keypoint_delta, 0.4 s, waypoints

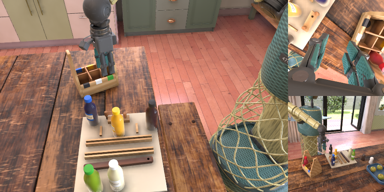R -150 534 685, -1 100 0, -46 -1 89, 44. Camera 741, 0 71 70, 100 0 0

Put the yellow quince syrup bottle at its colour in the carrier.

R544510344503500500503501500
